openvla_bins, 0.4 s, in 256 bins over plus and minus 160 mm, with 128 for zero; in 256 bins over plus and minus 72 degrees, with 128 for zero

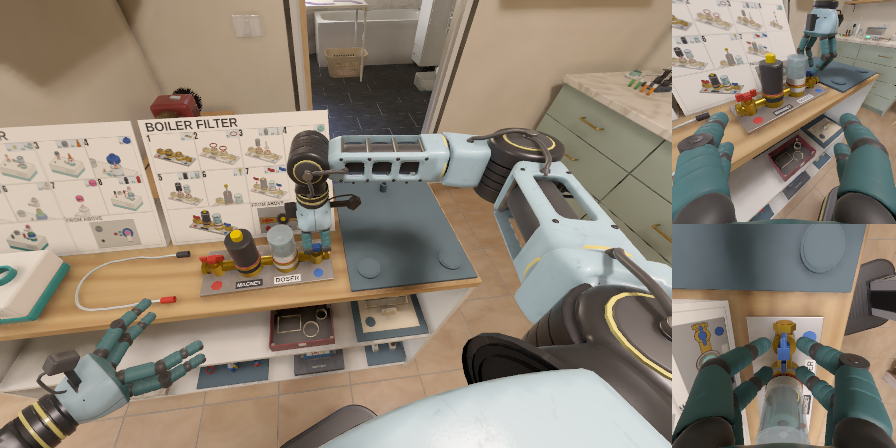R -45 38 579, -2 64 77, 15 76 -63, 25, tips 18 -21 131, 19 21 131, -19 21 131, -19 -20 131. L -279 182 433, 50 -41 77, 85 40 -34, 112, tips 19 66 131, 19 -66 131, -19 -66 131, -19 66 131. Base. Head -27 49. Camera 545, 0 -66 -75

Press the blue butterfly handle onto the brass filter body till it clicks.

144 104 73 145 118 136 204 128 113 128 128 141 128 128 141 129 128 113 128 128 128 128 128 128 128 255 128 128 128 128 128 128 128 128 128 128 128 128 128 128 128 128 128
